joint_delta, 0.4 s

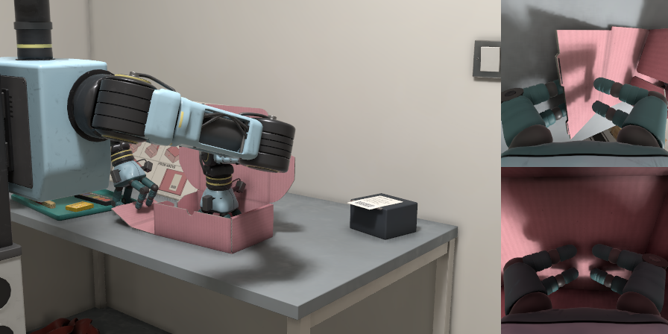R joints 72 23 -93 89 -109 76 -28, 474 -36 -3, 7 6 -100, 12 -99 -5, 17, tips 19 -17 109, 19 17 110, -19 15 108, -19 -16 109. L joints 38 61 -50 101 -94 72 -55, 458 236 18, 5 -41 -91, 10 -90 42, 22, tips 19 18 109, 19 -20 109, -19 -20 109, -19 19 109. Torso joints 647. Base. Camera -595 -1122 485, 72 67 -20, 68 -73 0

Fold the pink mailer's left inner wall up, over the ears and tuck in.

R492501493499487486504499t500500500i500500500m500515511r500497503 L468518542493606459436486t500492500i500505500m500508500r500492500 T499 B500500500
